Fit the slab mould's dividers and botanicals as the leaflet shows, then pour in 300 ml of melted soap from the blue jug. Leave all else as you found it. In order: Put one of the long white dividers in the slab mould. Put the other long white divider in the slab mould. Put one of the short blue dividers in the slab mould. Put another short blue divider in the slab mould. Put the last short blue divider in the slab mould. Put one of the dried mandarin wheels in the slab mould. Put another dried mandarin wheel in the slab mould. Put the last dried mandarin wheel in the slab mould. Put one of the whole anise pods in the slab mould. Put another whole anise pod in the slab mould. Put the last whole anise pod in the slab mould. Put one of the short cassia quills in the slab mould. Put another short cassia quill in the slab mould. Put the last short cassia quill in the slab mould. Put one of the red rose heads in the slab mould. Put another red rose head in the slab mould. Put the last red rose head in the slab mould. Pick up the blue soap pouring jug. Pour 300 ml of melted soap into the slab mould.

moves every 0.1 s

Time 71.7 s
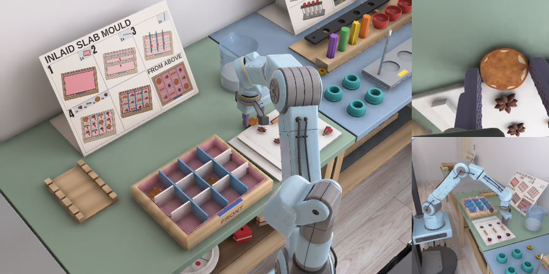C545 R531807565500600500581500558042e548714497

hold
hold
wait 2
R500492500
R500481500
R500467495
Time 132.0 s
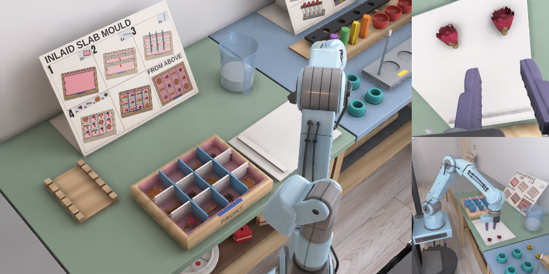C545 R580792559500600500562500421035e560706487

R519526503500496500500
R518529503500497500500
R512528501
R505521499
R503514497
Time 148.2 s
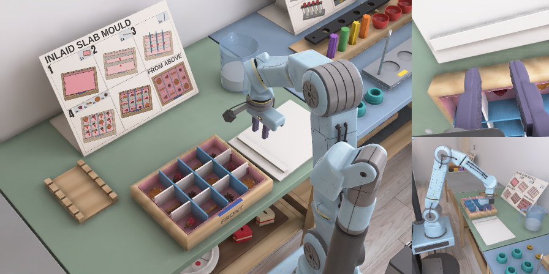C545 R535787540500600500565500424026e561693475

R495482528500498500500
R494475538500498500500
R494474543500498500500
R492474546500497500500
R492478547500497500500
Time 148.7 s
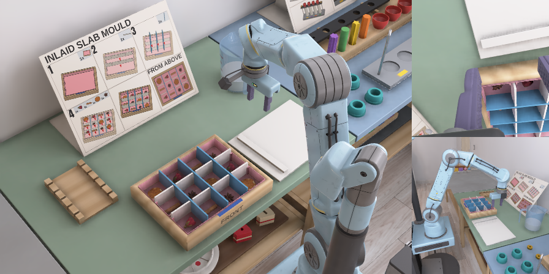C545 R532774560500600499568500427050e558698487

R492481550500497500500
R492485551501497500500
R491489551501497500500
R492494547500497500500
R493498542500497501500
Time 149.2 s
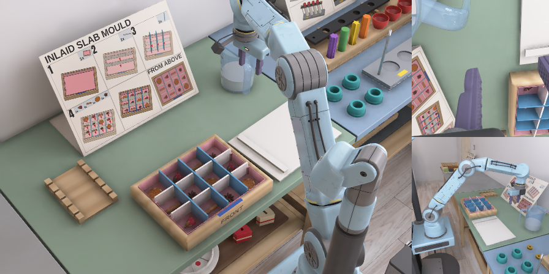C545 R527766587500600499572499431050e552713509

R494499536501498501500
R496500529501499500500
R497501518
R499501508500499500500
hold
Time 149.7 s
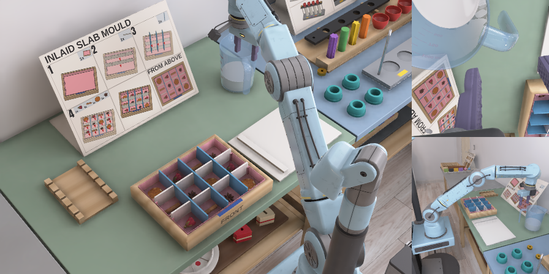C545 R525766599500600499574500433050e548726522

hold
R499500500
R502501503501500500480
R508504507501500501500
R516508513502499502500
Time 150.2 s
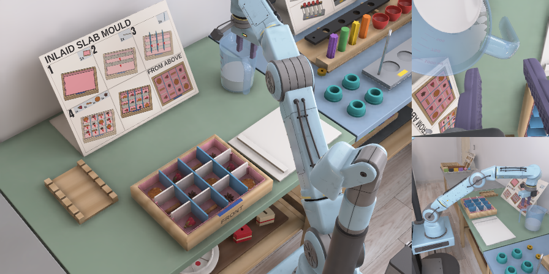C545 R527767602499600501574501433031e549727523

R524513520503498503500
R524519520503498503500
R516526513
R506529504
R502530501
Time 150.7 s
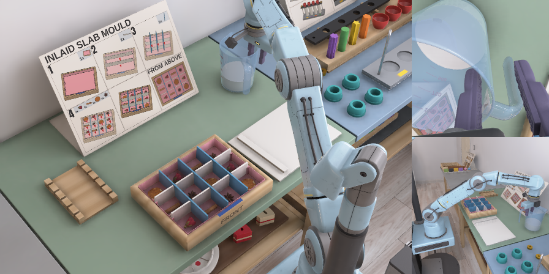C545 R536779608496600504576506435030e555729526

R502525499
R503515497
R503506497
hold
R501501499500500500500
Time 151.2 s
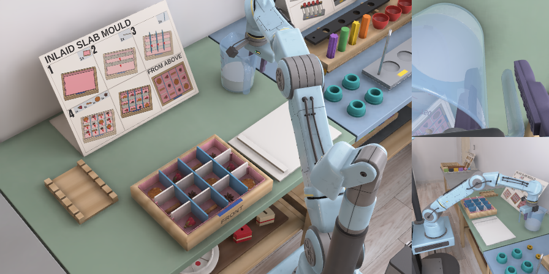C545 R537786607495600504576506435030e556728526

R501500499500500500470
R501500500
hold
hold
hold
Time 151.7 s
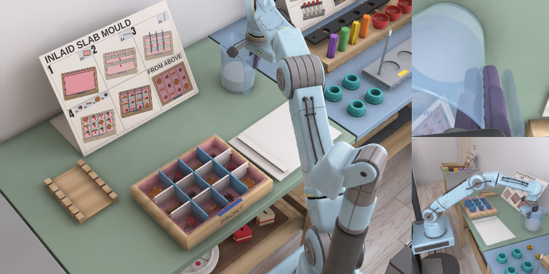C545 R537786607495600504576506435003e556728526

hold
hold
hold
hold
hold
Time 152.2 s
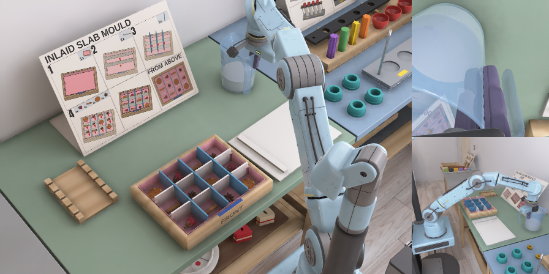C545 R537786607495600504576506435003e556728525

R500500499
hold
R499500499
hold
hold
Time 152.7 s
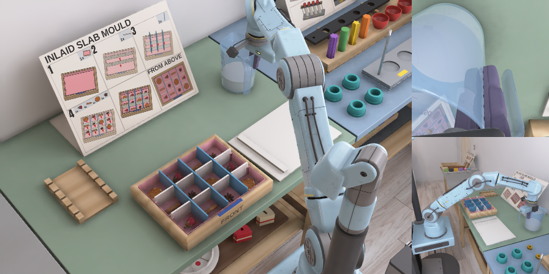C545 R537786607495600504575506435003e556728525

R500492499
R500484498500498500500
R501480496501494501500
R502481494501490501500
R503485493500486500500
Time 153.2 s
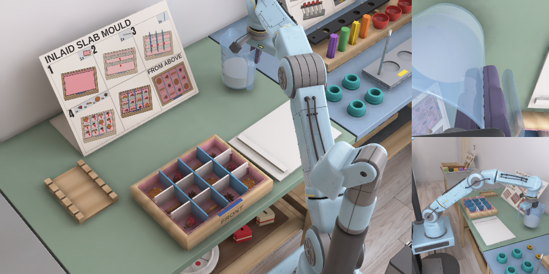C545 R537779605496600503583505444003e556726524

R503488492500483501500
R503490491501482501500
R504490490501482501500
R503490489501481501500e511488491
R504491488501482501500e511488491
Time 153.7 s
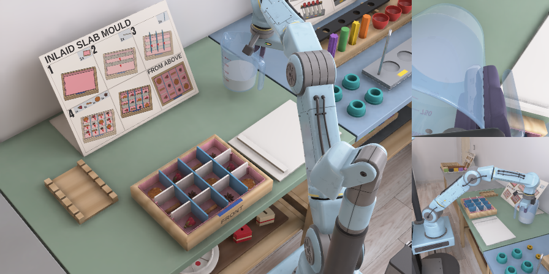C545 R539774600494600501597506476003e561720520

R503491486501482501500e509487490
R502491485500482501500
R502491483500483501500
R502492481500483500500
R502492479501483497500
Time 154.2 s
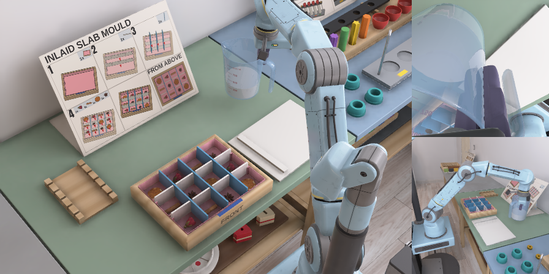C545 R541770590495600500599505510003e565713513

R502493477501482495500
R502492475500483494500
R502493473500484494500
R501493471501484494500
R501493470501483494500
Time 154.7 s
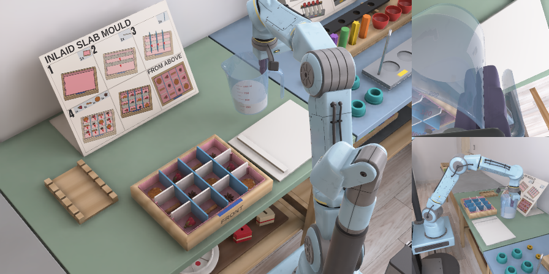C545 R542767576508600502590492542003e565704500

R501493469500483494500
R501494469500484494500
R501494468501484493500
R501493469501483493500
R500493469500483494500
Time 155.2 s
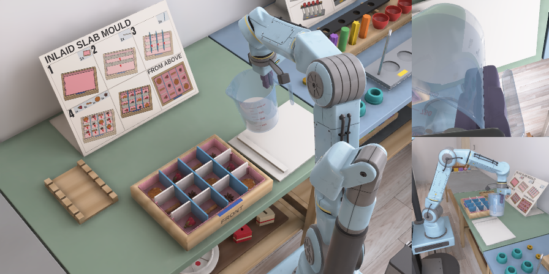C545 R543764559520598509570479568003e565696483

R500494469500484494500
R501494468500484493500
R501494468500484493500
R500495470500483493500
R499496472500483493500
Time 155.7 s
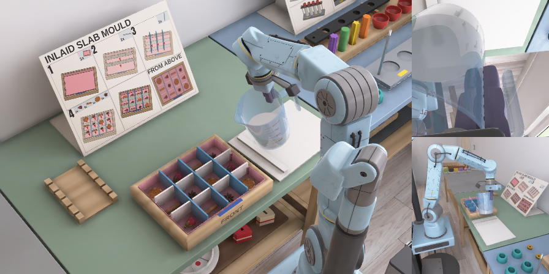C545 R543762543529594517545471585003e567691466

R498498475500484493500
R496500478501485493500
R497502483504491490500
R498502487508497488500
R497503490511499487500
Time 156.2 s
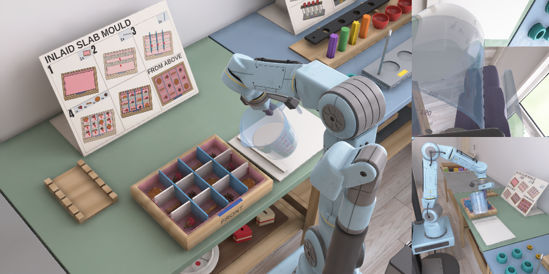C545 R542763532542584533518457588003e567689456

R497503492511500486500
R496504493511501486500
R496505494510501487500
R497504495508500490500
R498503497505500493500
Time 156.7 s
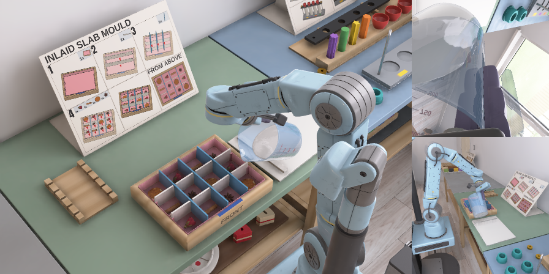C545 R540766529559565548506437578003e564690459

hold
hold
R500499500500500499500
hold
hold
